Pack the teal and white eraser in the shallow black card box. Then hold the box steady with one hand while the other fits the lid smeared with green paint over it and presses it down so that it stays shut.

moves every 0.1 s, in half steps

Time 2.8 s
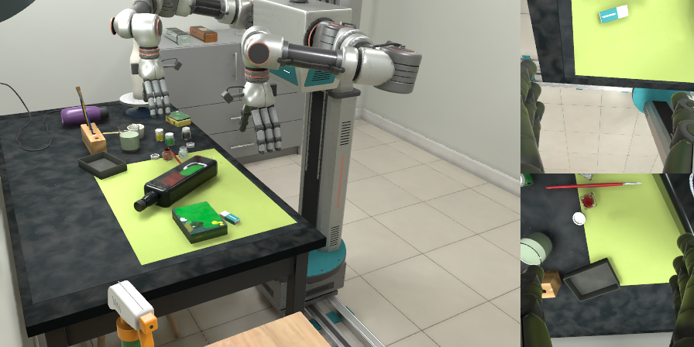C526 R418623622500600500546500411126t500425645i523574647m500574647r477574647e416556705 L498618546500600500454500589126t500576645i523426647m500426647r477426647e580572539

hold
B500502504
B500509514
B500518528
B500526542
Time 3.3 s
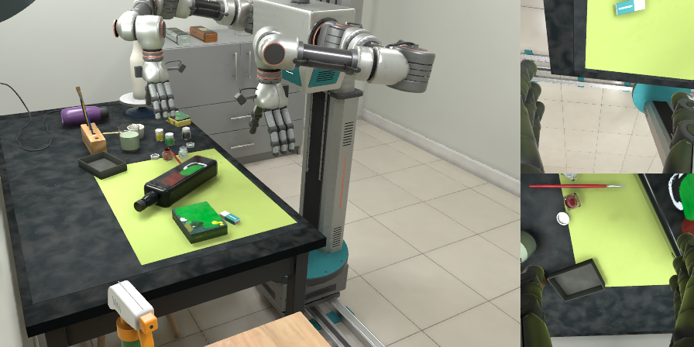C526 R424624611500600499552499414126t500425645i523574647m500574647r477574647e418556696 L509617540500600499448501586126t500576645i523426647m500426647r477426647e588571538

B501533553
B503539562
B505543568
B508545572
B510544573
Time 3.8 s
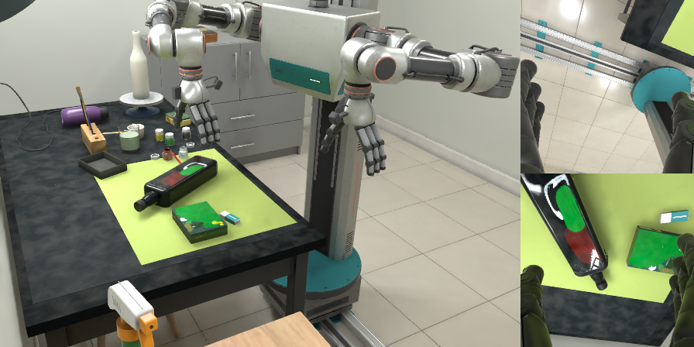C526 R460624562500600500571500430126t500425645i523574647m500574647r477574647e431556646 L560618514500600500429500570126t500576645i523426647m500426647r477426647e634572533

B512542571
B513538565
B513533557
B512526547
B510519535
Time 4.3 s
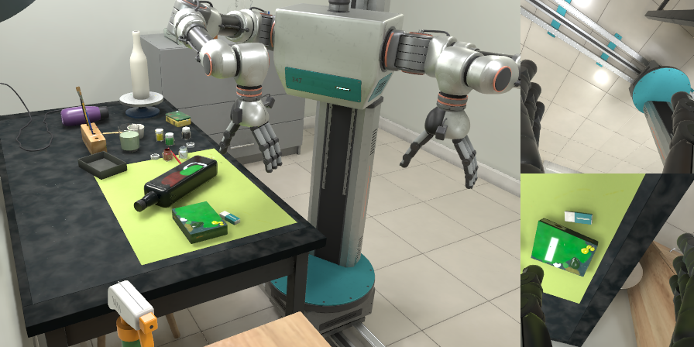C526 R496624526500600500585501447126t500425645i523574647m500574647r477574647e451556599 L604618501500600500415500553126t500576645i523426647m500426647r477426647e675572537

B507511521
hold
hold
hold
hold
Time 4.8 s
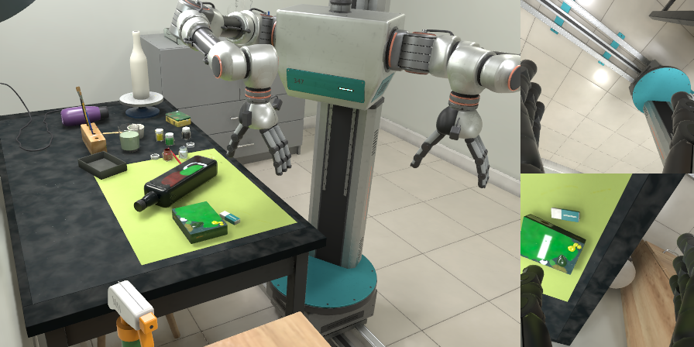C526 R499623524500600500586500449126t500425645i523574647m500574647r477574647e454556592 L607618501500600500414500551126t500576645i523426647m500426647r477426647e681572538

hold
hold
hold
hold
hold
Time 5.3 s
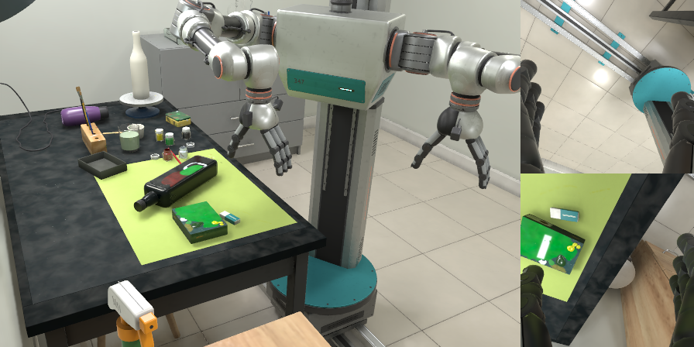C526 R499623523500600500586500449126t500425645i523574647m500574647r477574647e454556592 L608618501500600500414500551126t500576645i523426647m500426647r477426647e681572538

Ri500506498r500506498
Ri500516492r500516492
Ri500516491r500516491
Ri500523485r500523485
Ri500516489r500516489
